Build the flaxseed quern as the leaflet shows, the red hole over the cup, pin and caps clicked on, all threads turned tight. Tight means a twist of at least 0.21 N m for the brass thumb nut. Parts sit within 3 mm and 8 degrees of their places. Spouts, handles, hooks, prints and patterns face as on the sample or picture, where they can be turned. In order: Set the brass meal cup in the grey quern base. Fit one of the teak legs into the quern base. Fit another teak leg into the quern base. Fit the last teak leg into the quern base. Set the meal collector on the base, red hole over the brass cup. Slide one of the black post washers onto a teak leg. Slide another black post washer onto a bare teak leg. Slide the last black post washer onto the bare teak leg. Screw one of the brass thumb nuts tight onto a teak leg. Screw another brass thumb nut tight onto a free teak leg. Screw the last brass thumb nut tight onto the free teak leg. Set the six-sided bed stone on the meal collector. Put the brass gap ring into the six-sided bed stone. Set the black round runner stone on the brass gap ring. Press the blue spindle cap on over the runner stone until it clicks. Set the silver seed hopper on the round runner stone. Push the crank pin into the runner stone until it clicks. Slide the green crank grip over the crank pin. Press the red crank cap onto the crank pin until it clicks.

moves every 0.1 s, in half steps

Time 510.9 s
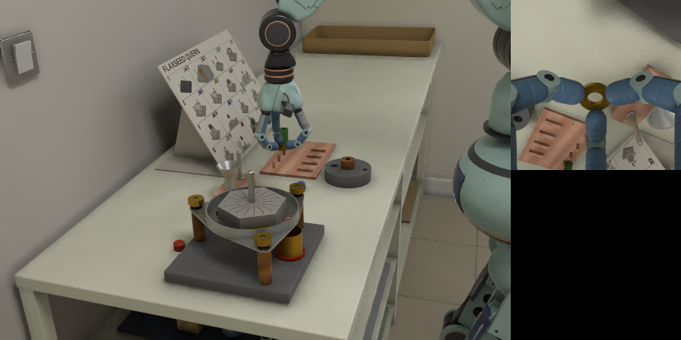C525 R508623545500600501406499533020t500481632i515509632m485509632e571499541

R474462403
R472464402t500501499m503500499
R472468402
R471470401
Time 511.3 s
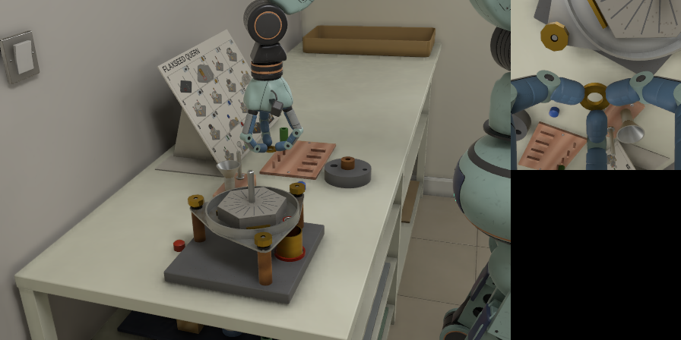C525 R503615523500600501406500533020t500481632i515509632m485510632e571499531

R469476405t500502499i496499498m503498498
R471492422498498499500
R475508447i497499499
R485508473
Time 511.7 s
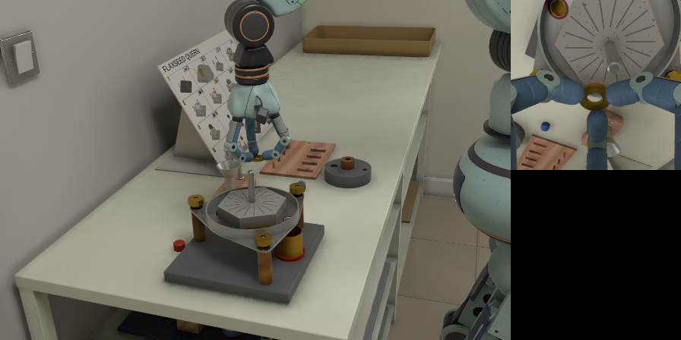C525 R496612504501600501405500533020t500481632i515509632m485510632e567503524

hold
hold
Ri496499498
R499502497
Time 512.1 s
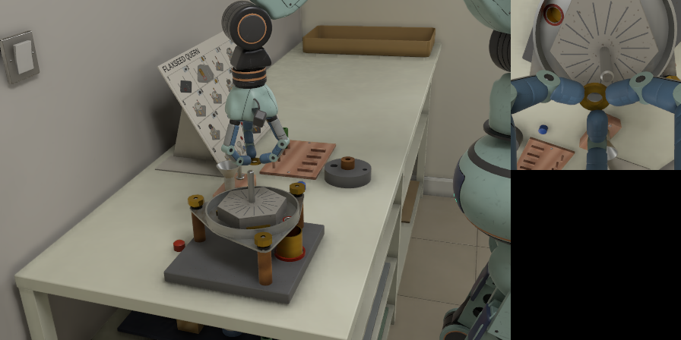C525 R495612503501600500405500533020t500481632i515509632m485510632e566504523

R493504484502500501500
R488508473504500500500
R490512481
R495512497t500503498m504497497
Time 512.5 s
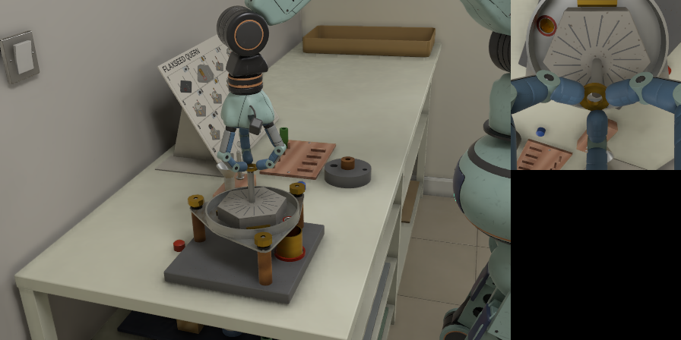C525 R493614499501600502405500533020t500481632i515509632m485510632e564506521

R499512506
R499512506
R499512502
R500512500
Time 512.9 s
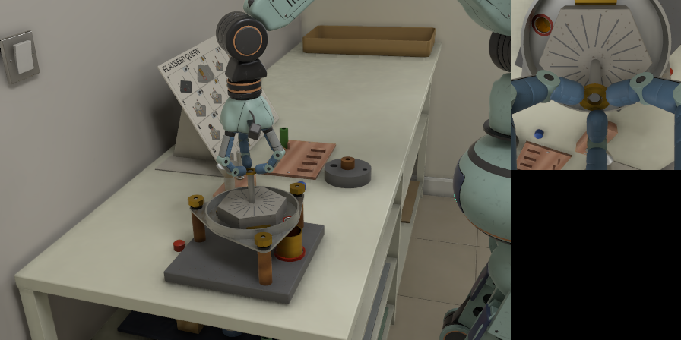C525 R493616499500600502405500533020t500481632i515509632m485510632e563507521

R500508500
hold
hold
R500528500
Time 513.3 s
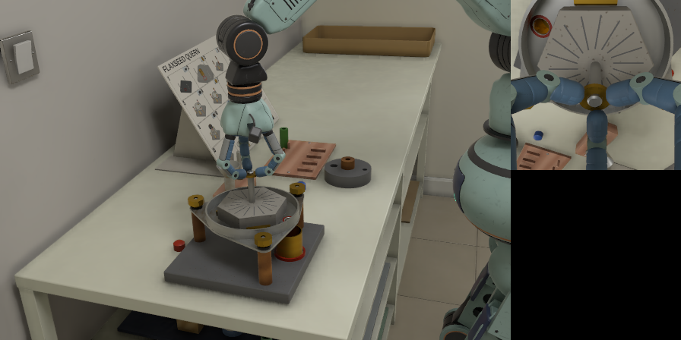C525 R493617499500600502405500533020t500481632i515509632m485510632e563508521

R500554500
R498558499
R500546500
R502532501
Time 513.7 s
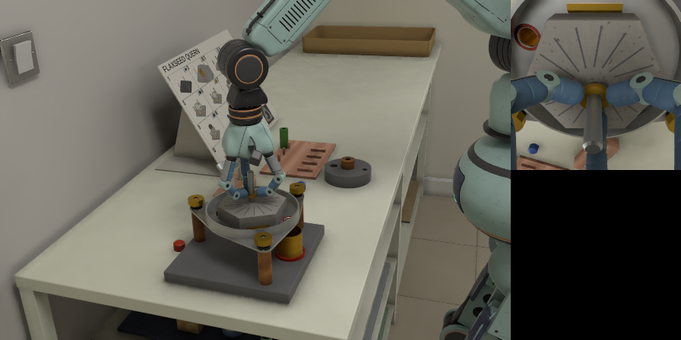C525 R493629499501600502405500533020t500481632i515509632m485510632e559513519

R500516500
R500508500
hold
hold
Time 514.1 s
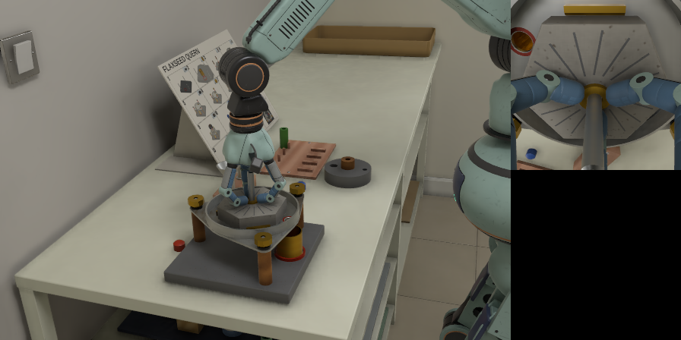C525 R493631499500600502405500533020t500481632i515509632m485510632e558514519

hold
Rt500501499i498499499m502499499
Rt500499500i499500500m501500500
Rt500498500i502501500m498501500
Rt500496500i504502500m496502500
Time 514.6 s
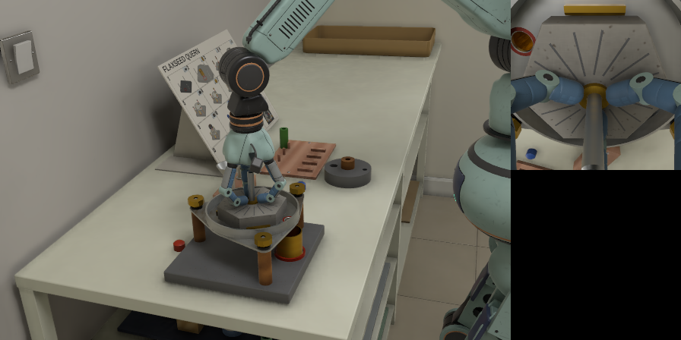C525 R493631499500600502405500533021t500480632i515510632m485510632e558514519

Rt500495500i507503500m494503500
Rm495502500
hold
hold
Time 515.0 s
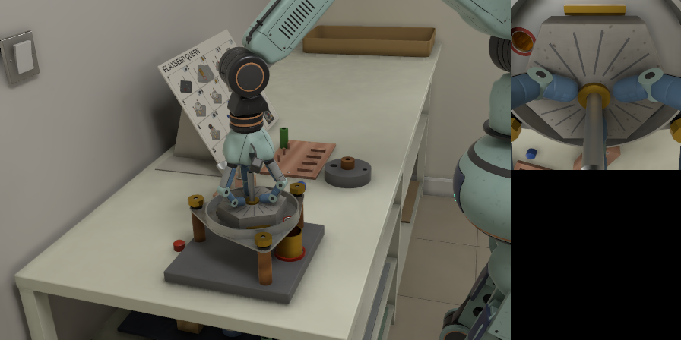C525 R493631499500600502405500533033t500475632i521512632m479513632e558514519

hold
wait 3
R500482500
R500452500
R500442500
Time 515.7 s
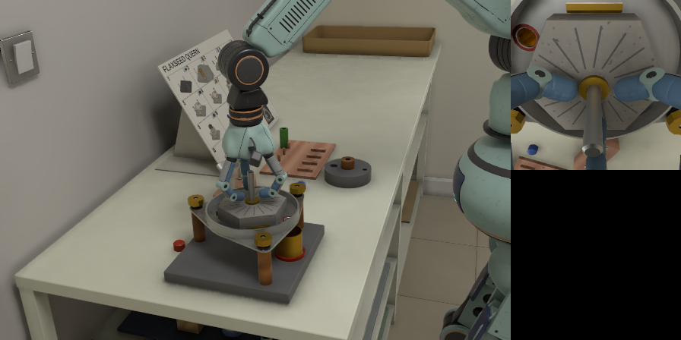C525 R493626499500600502405500533034t500475632i521513632m479513632e560511520

R500454500
R500476500
hold
hold
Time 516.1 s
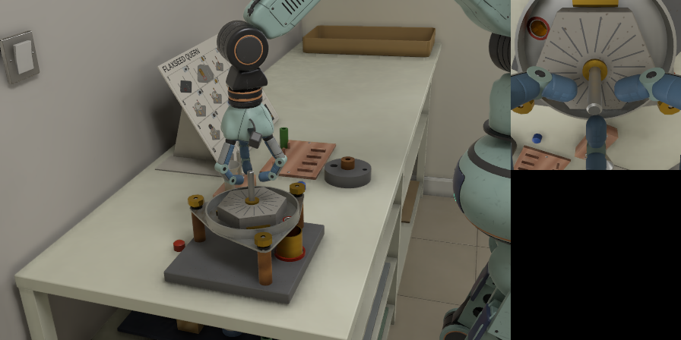C525 R493620499500600502405500533034t500475632i521513632m479513632e562508520

hold
Rt500496503i504502503m496502503
Rt500477510i520512511m479512511
Rt500446509i548527511m452527511
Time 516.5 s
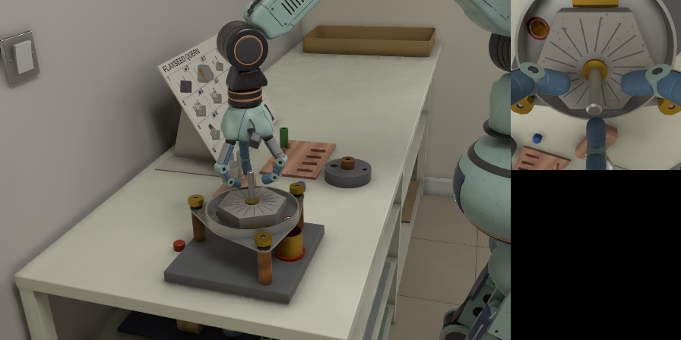C525 R493620499500600502405500533045t500469636i526515636m474515636e562509520

Rt500430496i560535499m440534499
Rt500440486i552530488m448530488
Rt500466485i534519483m466519483
Rt500486491
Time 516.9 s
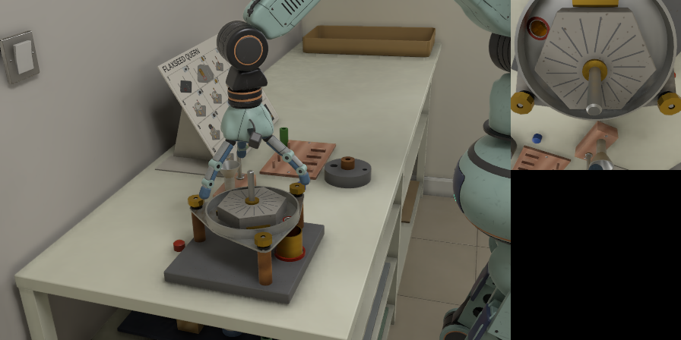C525 R493620499500600502405500533142t500394629i592553632m408553632e562509520

hold
hold
R518484538
R538472576t500506505i494497504m506497504
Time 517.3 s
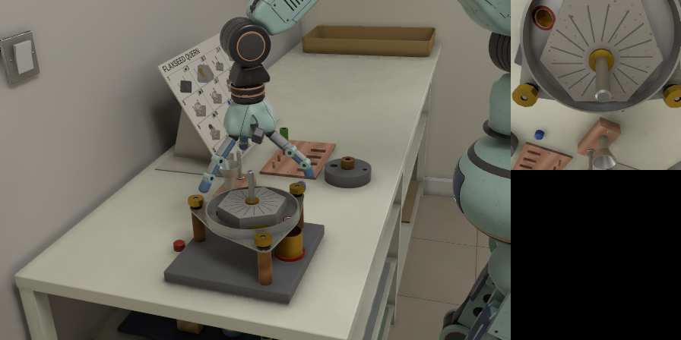C525 R494619502500600502405500532142t500391627i596555629m404555629e563507522

R551478593500502500500t500512510i488494508m512494508
R555496590t500512510i489494508m512494508
R557508587499500497500t500512509i490494508m511494508
R558514585499500497500t500511508i490494508m511494509
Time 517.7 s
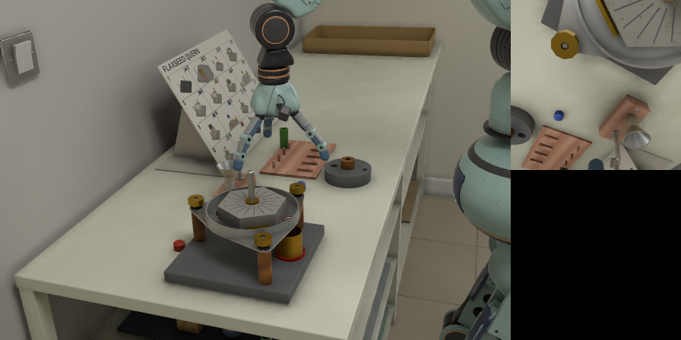C525 R507617524501600501406500533142t500406639i583548638m418548638e572498532

R560520584t500511507i489493508m509494507
R560524584t500510506i488493507m510494507
R560526582t500509504i489494504m511494504
R558528581500502500500t500507503i491495503m510494503
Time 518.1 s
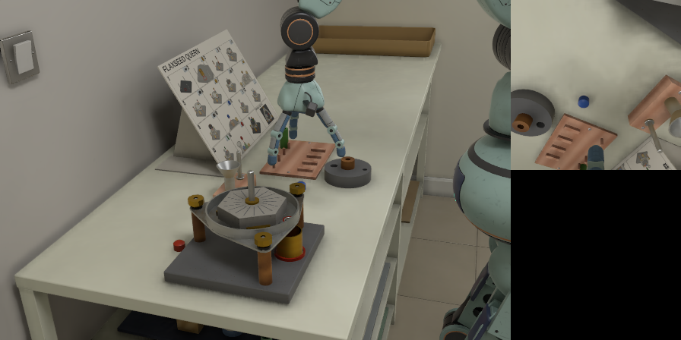C525 R521623543501600501406500533142t500418646i569540646m430540646e577494540

R556530580498502499500t500506501i488494501m510494501
R560532582t500505500i489494500m511494500
R559534583t500506500i490494500m510494500
R557534582501500498500t500509500i490494500m510494500
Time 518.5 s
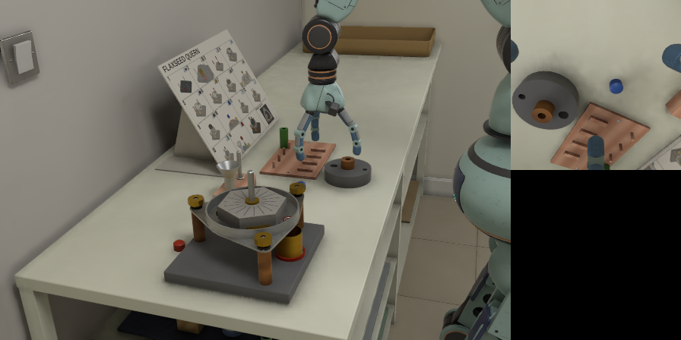C525 R532629559501600499406501534124t500425647i558534647m442534647e579493549

R554536579t500510500i490494500m510494500
R554536579t500509499i490494500m510494500
R554538580t500508500i490494500m510494500
R551538581t500508500i490494500m511494500
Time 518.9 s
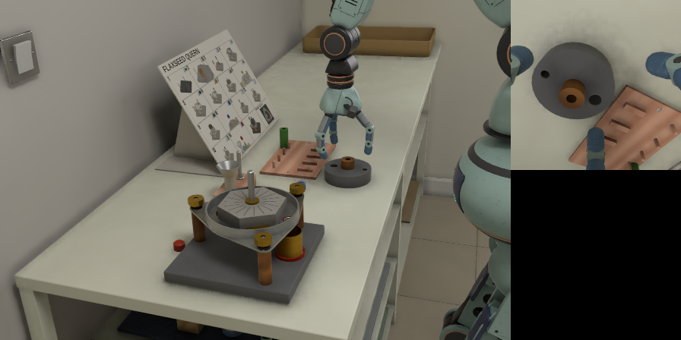C525 R544637576502600499406502534098t500436647i546527647m453527647e579496560

R541530566t500509500i490494500m511494500
R530522549t500510500i490494500m510494500
R514512524501500498500t500510500i490494500m510494500
R504504509t500510500i491495500m509495500
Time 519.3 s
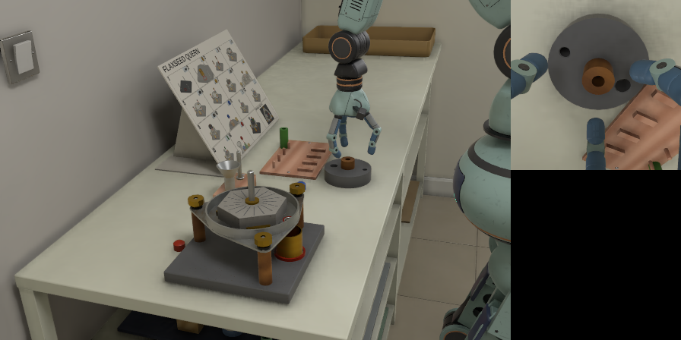C525 R551642587502600499406502534069t500449647i533519647m466519647e579499568

R500500500500500500500t500511500i495498500m504498500
Rt500512500i496498500m504498500
R500500500t500512500i498499500
Rt500502499i496497499m504497499
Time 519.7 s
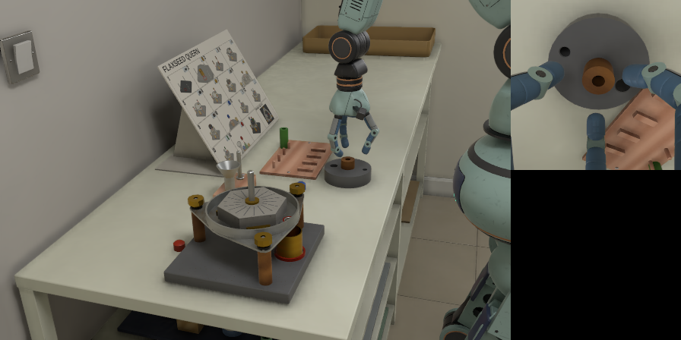C525 R551642587502600499406502534054t500462647i529517647m471517647e579499568

Rt500504499i492495498m508495498
Ri499499500m501499500
R500502500t500507499i496497499m505498499
R496518503501500503500t500503500i504503501m496503501
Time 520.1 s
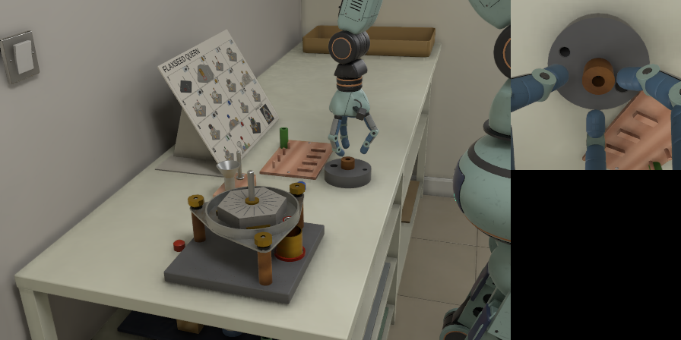C525 R550643588502600499406502534043t500467646i524514646m476514646e579499568

R494534506503500504500t500501501i504502501
R497538505
R499534502
R500522500
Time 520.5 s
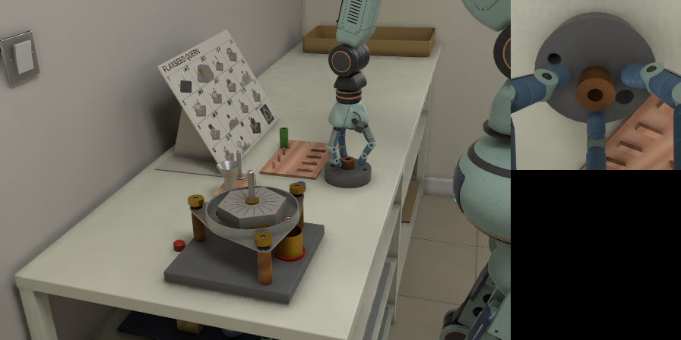C525 R550650588500600500406500534049t500467647i528516647m472516646e574505572

R500510500
R500504500
hold
hold
Rt500507500i494497500m505497500
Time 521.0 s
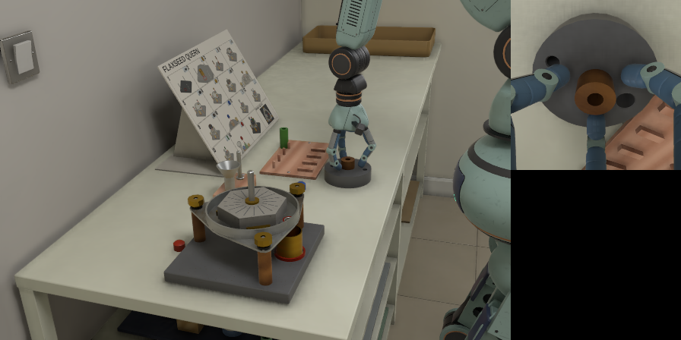C525 R550651588500600500406500534050t500467647i528516647m472517646e573506572

Rt500513500i489494500m510494500
Rt500513500i489494500m510494500
Rt500506500i495497500m509495500
R497500501t500500499i496498500m504497500
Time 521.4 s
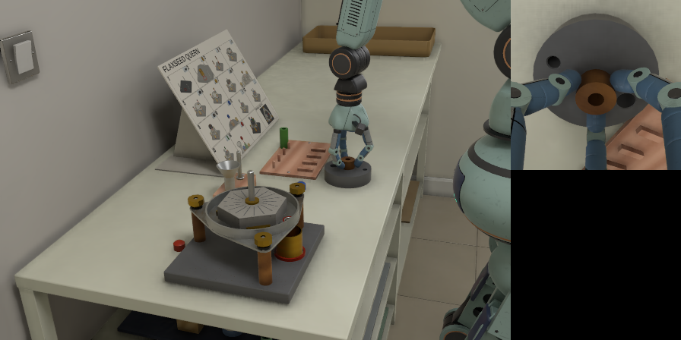C525 R550651588500600500406500534030t500477648i520511647m480512647e573506572

Rt500513494i486492493m513492493
Rt500524488i474486484m524486484
R500500500t500526487i473485482m527485482
Rt500526486i472484480m528485481
Rt500524487i473484481m527485482
Rt500520490i478487486m522487486
Ri478486486
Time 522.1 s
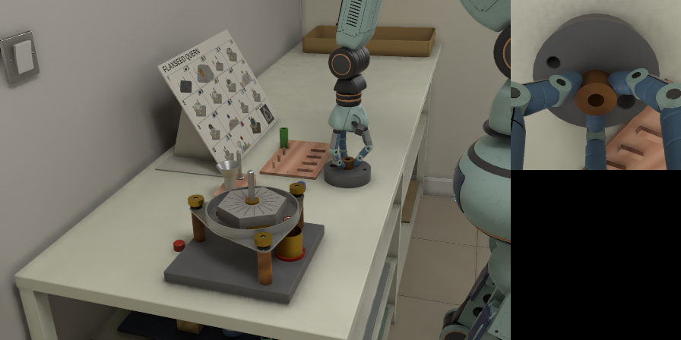C525 R550651588500600500406500534026t500479646i518510646m481511646e573506572

Rm523487486
Ri477486485
R500496500
R500486500
R500474500t500522489i476485484m525485484
R500468500t500524487i473483481m528484481
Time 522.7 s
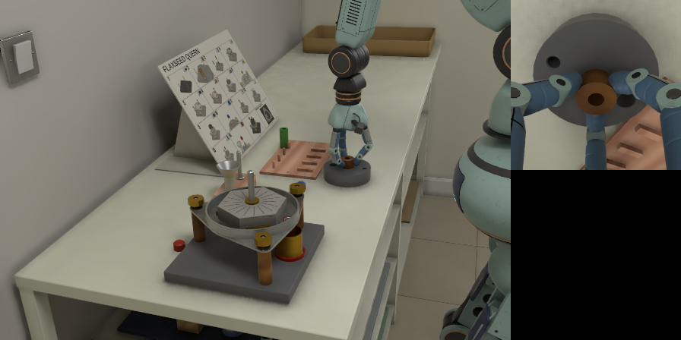C525 R549650588500600500406500534026t500479646i518510646m481511646e574505571

R501470498t500527486i470482478m530482478
R501470498t500528485i469481477m531482477
hold
R502486501t500527485i470481477
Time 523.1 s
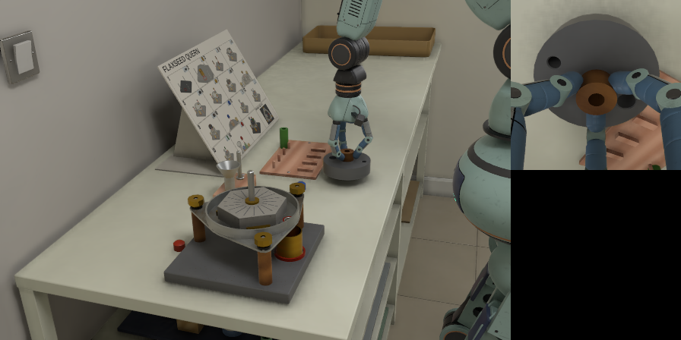C525 R549646588500600500406500534026t500479646i518510646m481511646e576502570

Rt500526486i470481478m530482478
Rt500525486i471482479m529482479
hold
hold
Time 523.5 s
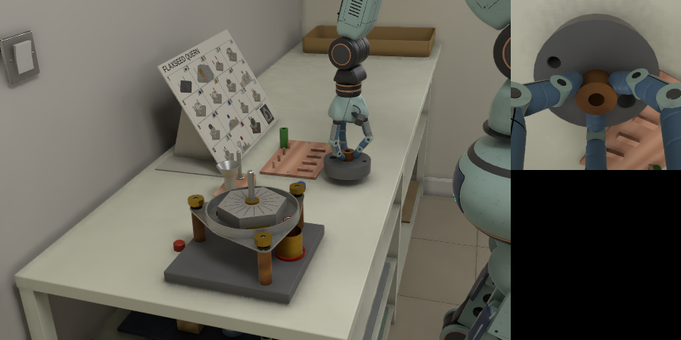C525 R550646588500600500406500534026t500479646i518510646m481511646e577502570

hold
hold
R480474475500490500500
R460458452500480500500t500524487i472482480m529483480
R452450446502470501500i471483479m529484480
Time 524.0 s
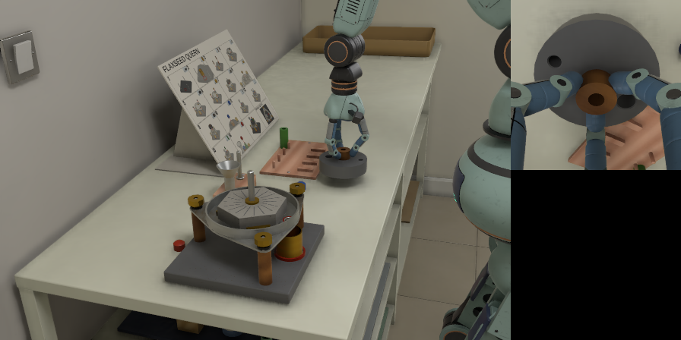C525 R547643585500600500404500529026t500479646i517511646m481511646e577500565

R455452450499466502500
R457452453499464502500
R459450454500464500500
R459450454500464500500
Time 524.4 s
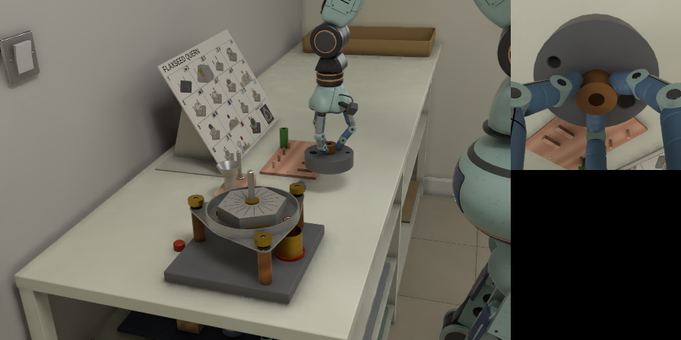C525 R536633573500600501400500501026t500479646i517511646m481511646e578496557

R459450454499464502500
R458450456499464502500
R458450456500464500500
R457450453500464500500
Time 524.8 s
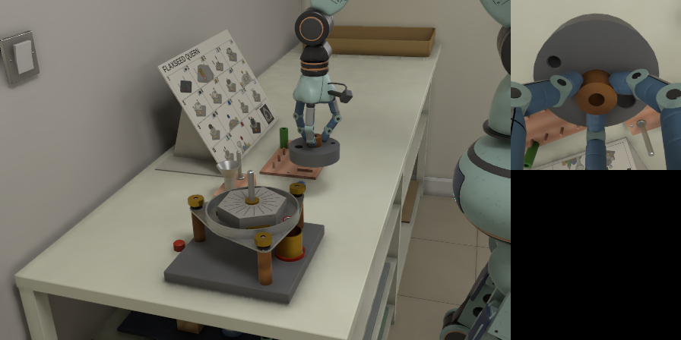C525 R527624563500600501404500474026t500479646i517511646m481511646e580493550

R459452454499466502500
R459452454499464502500
R461452455500464500500
R456452455500466500500
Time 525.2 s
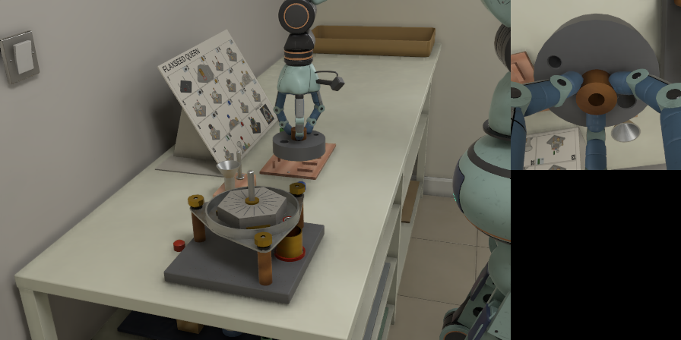C525 R517616553500600501414500449026t500479646i517511646m481511646e580492545

R457454453499466502500
R457456453499464502500
R457454453500464500500
R457456453500466500500
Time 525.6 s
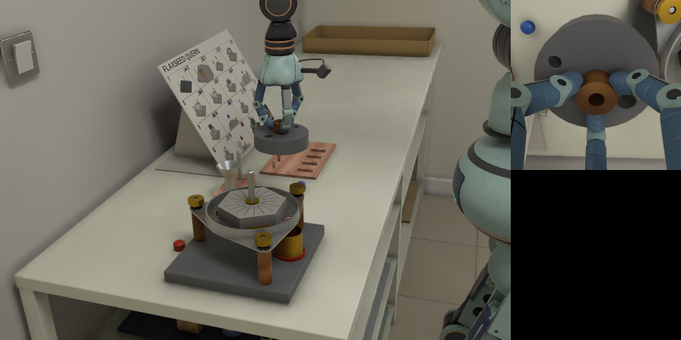C525 R508608543500600500431500428026t500479646i517511646m481511646e579493541

R457458450500464500500
R455462450499464502500
R455466450499466502500
R454470451500466500500
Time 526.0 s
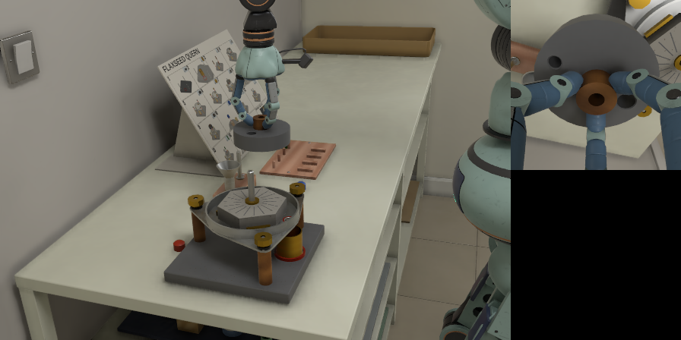C525 R497601532499600500453500412026t500479646i517511646m481511646e574496536

R455476450500466500500
R461486455499474502500
R470494467499484502500
R485496482
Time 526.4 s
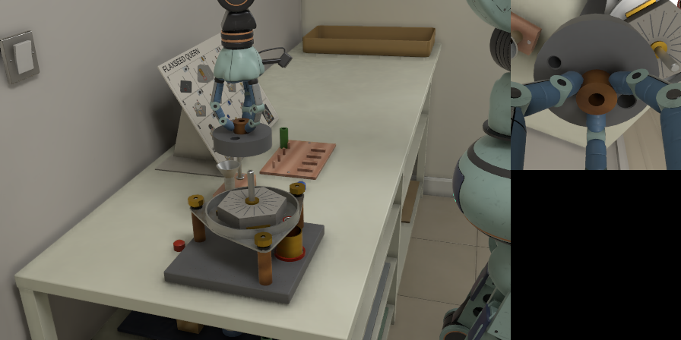C525 R489600523500600500470500405026t500479646i517511646m481511646e568501532

hold
hold
hold
R502490501
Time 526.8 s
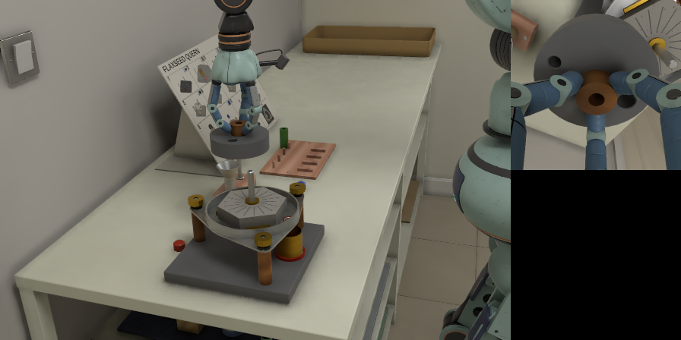C525 R488600521499600500471500404026t500479646i517511646m481511646e568501532

hold
R505490487
R513490464
R518492444
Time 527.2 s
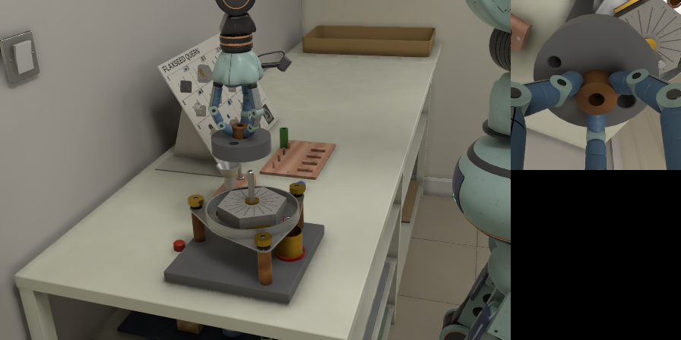C525 R490601516499600500471500404026t500479646i517511646m481511646e568501531

R521492438
R520494440500498500500
R519492442
R514496451
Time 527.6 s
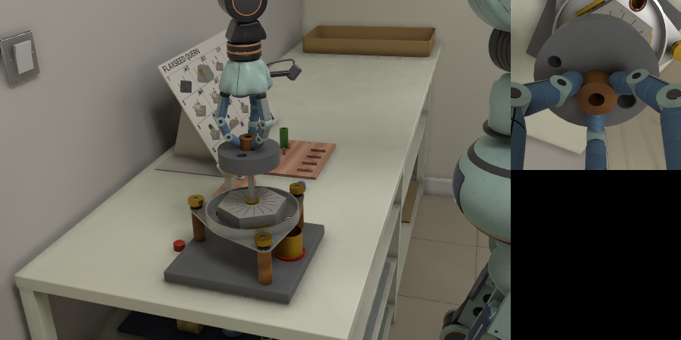C525 R493601503499600500472500404026t500479646i517511646m481511646e570500525

R506498469
R502502485
R499502493
R499502497
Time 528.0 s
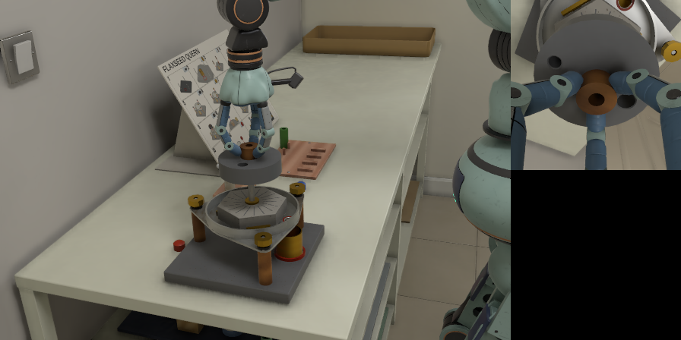C525 R493604500500600500472500404026t500479646i517511646m481511646e569501523

R500504500
R502502501
hold
hold
hold
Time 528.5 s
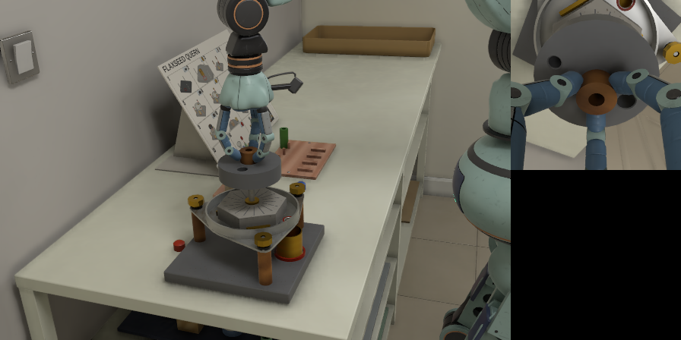C525 R493606500499600500472500404026t500479646i517511646m481511646e568502523

hold
hold
R503488502
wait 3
R500516500
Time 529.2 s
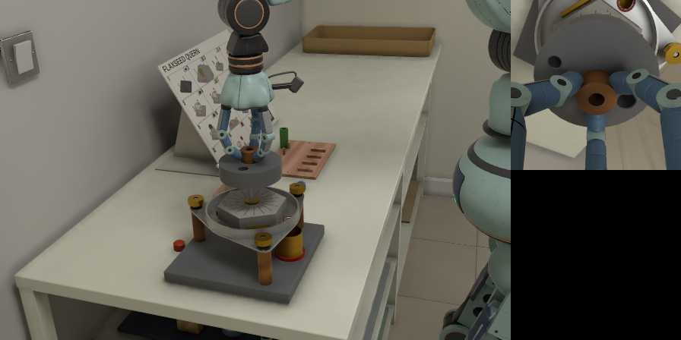C525 R494605500499600500472500404026t500479646i517511646m481511646e568502523

R500544500
R502552501
R502538501
R502520501
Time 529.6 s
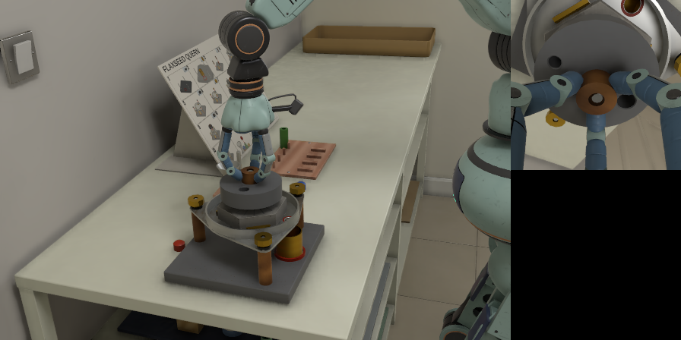C525 R493617500500600500472500404026t500479646i517511646m481511646e564506522

R502506501
R502496501
hold
hold
R502498501t500519491i478486486m522486487
